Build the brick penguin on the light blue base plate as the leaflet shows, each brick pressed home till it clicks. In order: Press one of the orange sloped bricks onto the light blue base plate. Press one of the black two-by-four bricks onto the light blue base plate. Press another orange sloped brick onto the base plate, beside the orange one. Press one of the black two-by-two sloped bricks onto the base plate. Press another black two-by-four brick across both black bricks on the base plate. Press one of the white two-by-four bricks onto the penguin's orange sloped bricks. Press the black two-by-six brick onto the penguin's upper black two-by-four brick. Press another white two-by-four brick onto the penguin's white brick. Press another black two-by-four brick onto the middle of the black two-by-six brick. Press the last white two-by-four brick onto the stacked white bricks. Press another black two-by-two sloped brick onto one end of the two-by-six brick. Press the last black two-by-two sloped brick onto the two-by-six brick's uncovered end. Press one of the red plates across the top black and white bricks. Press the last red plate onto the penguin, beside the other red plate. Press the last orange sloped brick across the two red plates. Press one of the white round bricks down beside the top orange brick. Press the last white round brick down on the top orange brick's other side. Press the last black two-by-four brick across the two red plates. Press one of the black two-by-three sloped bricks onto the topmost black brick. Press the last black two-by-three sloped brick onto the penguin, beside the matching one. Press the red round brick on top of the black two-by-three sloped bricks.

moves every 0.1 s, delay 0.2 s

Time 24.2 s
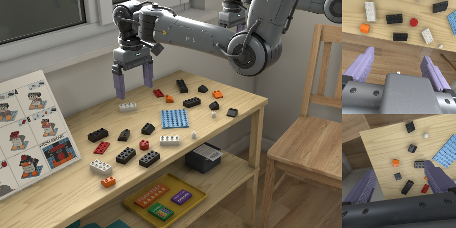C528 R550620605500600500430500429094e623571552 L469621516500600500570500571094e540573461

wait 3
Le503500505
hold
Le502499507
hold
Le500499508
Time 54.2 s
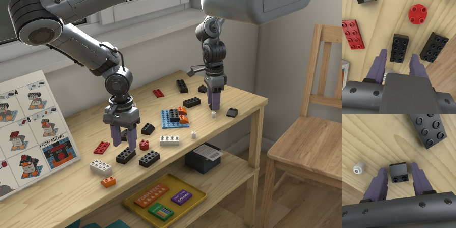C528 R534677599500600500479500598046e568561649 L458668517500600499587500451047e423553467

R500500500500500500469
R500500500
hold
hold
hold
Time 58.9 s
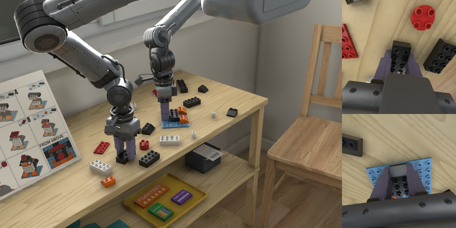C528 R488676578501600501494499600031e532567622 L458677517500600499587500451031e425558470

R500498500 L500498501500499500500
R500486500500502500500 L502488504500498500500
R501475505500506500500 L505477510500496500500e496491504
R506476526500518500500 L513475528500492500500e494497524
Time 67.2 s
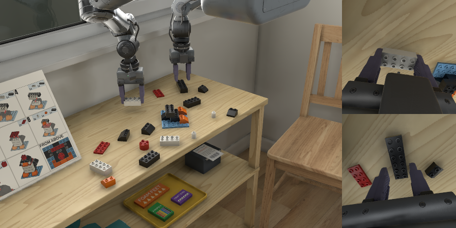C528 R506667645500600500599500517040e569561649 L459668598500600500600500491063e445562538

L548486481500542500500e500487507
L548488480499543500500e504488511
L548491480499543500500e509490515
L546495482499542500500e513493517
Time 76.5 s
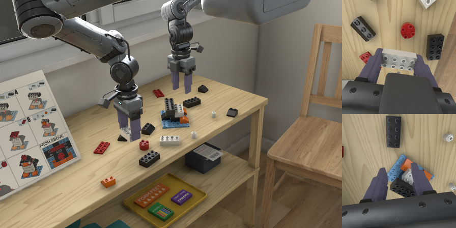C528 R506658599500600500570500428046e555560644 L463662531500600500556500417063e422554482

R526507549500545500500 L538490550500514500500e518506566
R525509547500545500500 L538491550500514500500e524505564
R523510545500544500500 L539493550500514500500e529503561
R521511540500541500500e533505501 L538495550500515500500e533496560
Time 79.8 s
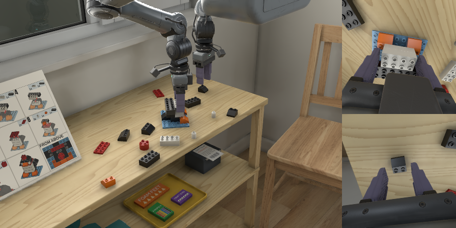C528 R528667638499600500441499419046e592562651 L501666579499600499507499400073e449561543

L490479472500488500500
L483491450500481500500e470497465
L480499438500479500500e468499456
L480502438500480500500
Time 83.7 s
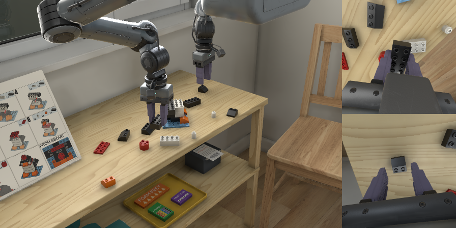C528 R528667638499600500441499419046e591562651 L483661540500600499594499467031e428564504

L511493555500484500500e520490547
L510497547500486500500e520499534
L508505531500489500500
L504510517500493500500
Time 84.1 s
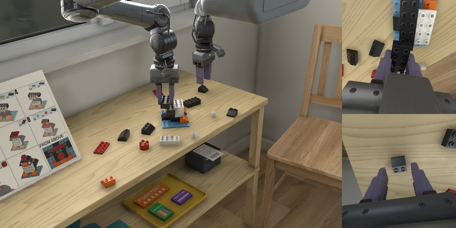C528 R528667639499600500441500419046e591562651 L490655569500600499600500494031e436558529

L501508506501497500500
L500502501501499500500
hold
hold
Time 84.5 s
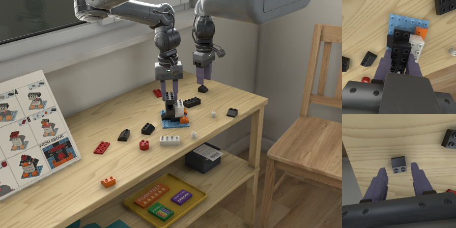C528 R528667638499600500441500419046e592562651 L493658579501600499600499506031e442561535

L500503500500499500500
L500505500
L500504499
L500503500
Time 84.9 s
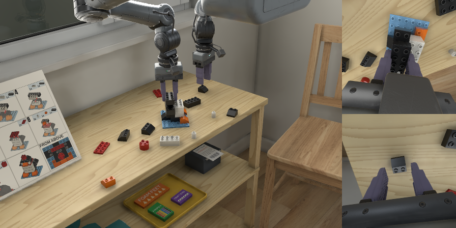C528 R528667638499600500441499419046e592562651 L493658579501600499600499507031e442561535

L500502500
L500503500
L500508500
L500512500
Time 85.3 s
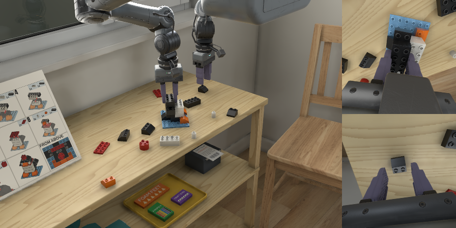C528 R528667638499600500441499419046e592562651 L493660579501600499600499507031e442562535

L500513499
hold
L501509499
hold
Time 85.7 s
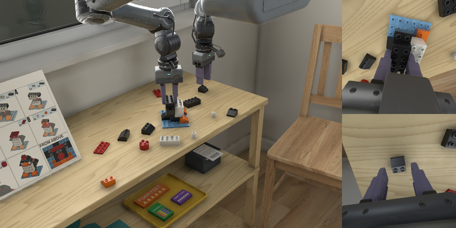C528 R528667638499600500441499419046e591562651 L492661579500600499600500507031e442563535

L501508499
L501505499
L501501499500500500510
L501500499
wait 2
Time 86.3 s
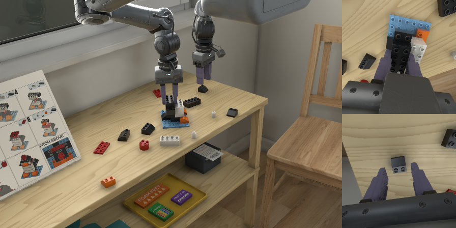C528 R528667638499600500441499419046e592562651 L493661579501600499600499507031e442563535

hold
hold
L500497500
L500485499
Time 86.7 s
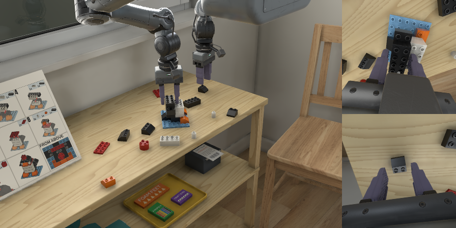C528 R528667638499600500441499419046e592562651 L493661578501600499600499507041e442563534

L500476494500500500538e492481502
L500484472500502500500e486484490
L501498449500504500500
L501510438500504500500
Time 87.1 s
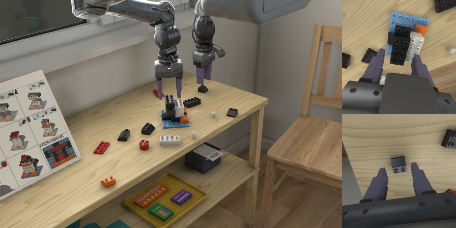C528 R528667638499600500441499419046e592562651 L493655577501600499600499507055e440559535

L501516438500504500500
L502519445500504500500
L502520454500504500500e493511471
L501520470
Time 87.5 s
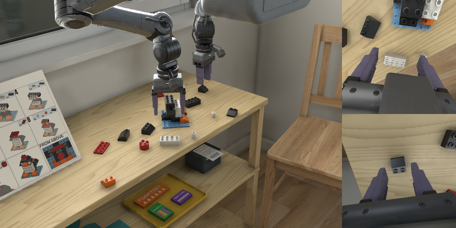C528 R528667638499600500441499419046e592562651 L492658552500600500600500501079e432561520

L500518485500501500500
L500511495
hold
hold
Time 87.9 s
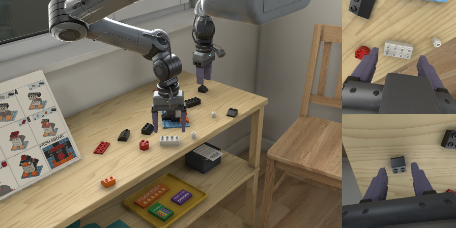C528 R528667638499600500441499419046e592562651 L492667538500600500600500497079e430565510

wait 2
L499511501
L499520501
L500519500
L500514500500500500460
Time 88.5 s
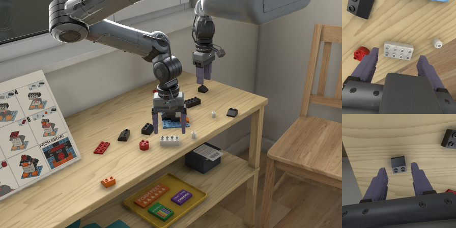C528 R528667638499600500441499419046e592562651 L492669538500600500600500497079e431567510

L500510500500500500460
L500507500500500500460
L500503500500500500460
L500501500500500500490
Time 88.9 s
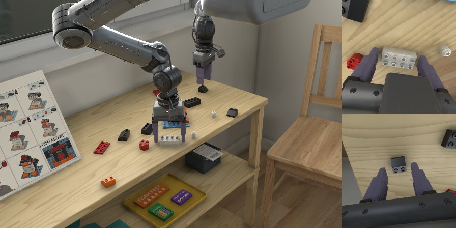C528 R528667638499600500441499419046e592562651 L492676538500600499600500497073e432570509

L500501500500500500490
L500501500500500500490
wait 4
L501487503500505500500e497490508
L502471509500513500500
L504462524500526500500
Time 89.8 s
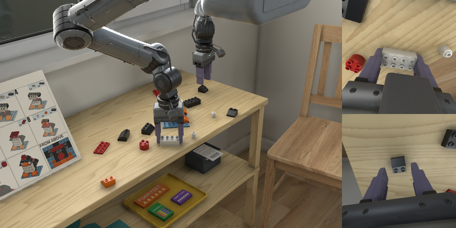C528 R528667638499600500441499419046e592562651 L492677538500600499600500497063e433571509

L507459538499538500500
L510460547499544500500e512467553
L511465551500546501500
L510472552500547501500
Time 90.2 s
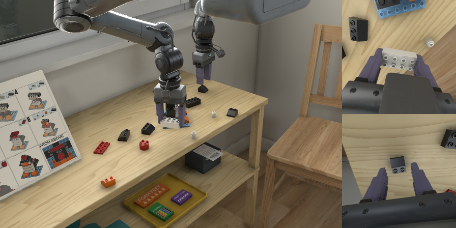C528 R528667638499600500441499419046e591562651 L494664545500600500595500468063e433561521

L511481550499546500500
L510498543500543500500e523486532
L507514533501537500500e522497524
L504522518501522500500e514506512
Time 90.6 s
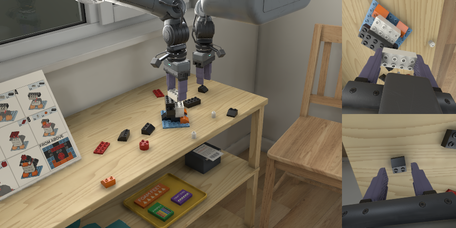C528 R528667638499600500441499419046e591562651 L500649570499600499542499409063e442548541

L501522505500507500500
L499513499
L499504499
hold
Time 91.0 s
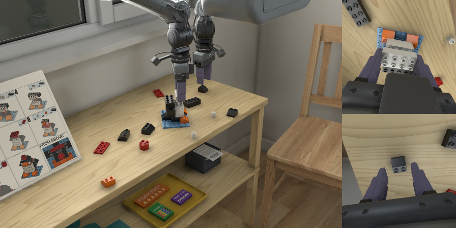C528 R528667638499600500441499419046e592562651 L502657580499600499507499400063e449549548

hold
R500511501 L499503499
R500520501 L498505499
R500520499500499500500 L498504499
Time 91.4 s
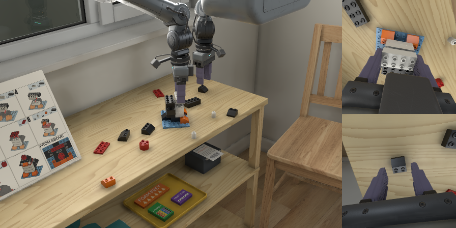C528 R528668639499600500441499419046e592562651 L502658580499600499508500400063e449550548

R500515500500499500460 L499503500
R499509501500500500460
R500506500500500500460 L500503501
L500507500
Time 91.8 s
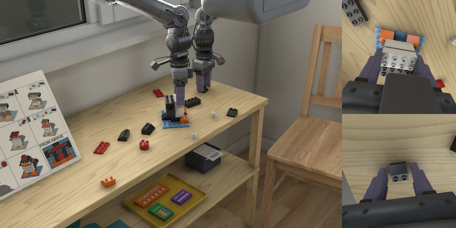C528 R528676639500600500442500419046e590566649 L501660579499600499508499400063e449551547

R500501500500500500466 L500511499
L500512499
hold
hold
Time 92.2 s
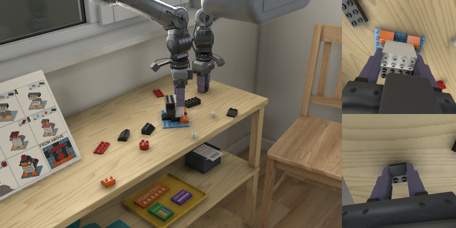C528 R528677639500600500442499418030e589566649 L501661579499600499508499400063e449552547

hold
hold
L500505499
L500501499500500500510
L500500499
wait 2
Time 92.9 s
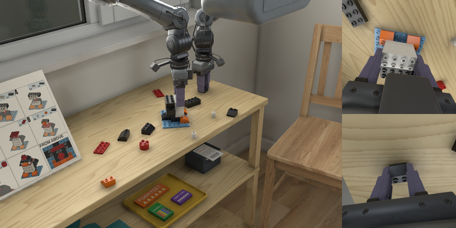C528 R528677639500600500442499418030e589566649 L501661579499600499508500400063e449552547

hold
hold
R500499499500499500500 L500498500
R498489497500493500500 L500487500
R494479492500483500500 L498477499500496500506
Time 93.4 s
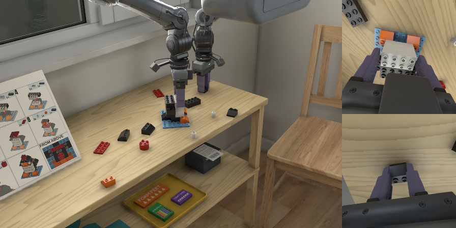C528 R528677639500600500442499418030e589566649 L501661579499600499508499400073e449552547

R486476482500470500500 L488481493500481500500
R478478471500460500500e474490502 L478491483500465500500e478499477
R474481464500455500500e466490500 L470498476500458500500e474503468
R473481463500454500500 L466501474500457500500e473505462
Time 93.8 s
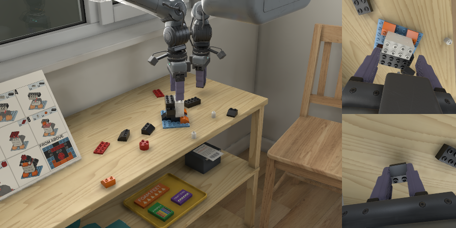C528 R524668633499600500474500404030e587563651 L498653577499600499528500404073e445549545

R473482463500455499500 L466503472500458500500e474505458
R473483462500455499500 L465505471500458500500e475505454
R473485462500455500500 L462506471500457500500e478504452
R473486463500455500500 L462506471500457500500e482502452
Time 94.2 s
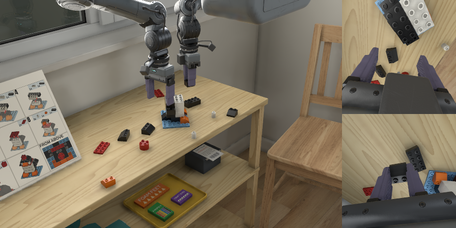C528 R511660617500600500543500410030e571559650 L483654566499600499581500442079e433551529

R474487464500455500500 L463506471500458500500e485501450
R474489465500455500500 L462507470500458500500e489501450
R477494468500455500500 L463508470500457500500e492500451
R481501474500458500500 L463508471500457500500e495499454
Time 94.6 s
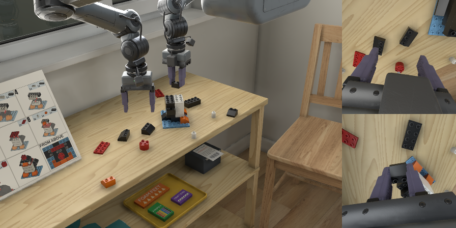C528 R499654601500600500591500460030e552555644 L465656553500600499600500505079e424552507

R490511485500475500500 L464509472500458500500e498499457
R497516496500492500500 L465510473500458500500e501500460
R501512500 L468511475501458500500e503500465
L471512477500460500500
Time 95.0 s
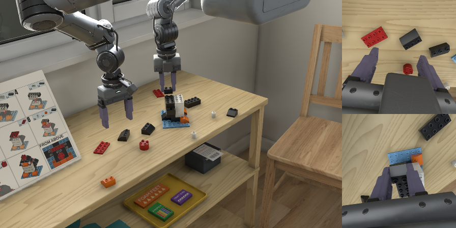C528 R491655592501600500600499507030e539554637 L450660542501600499581500559079e421552486

L480514485500469500500
L490514493500481501500
L497509498500491501500
hold
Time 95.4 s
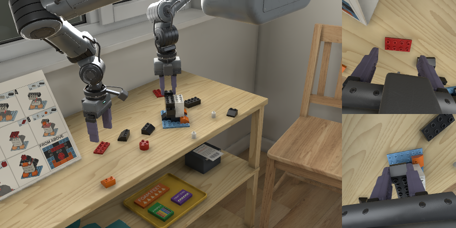C528 R492658591501600500600499508030e539555636 L437666532501600500531500595079e422553474

L500500500
hold
hold
R500503499
R500505498
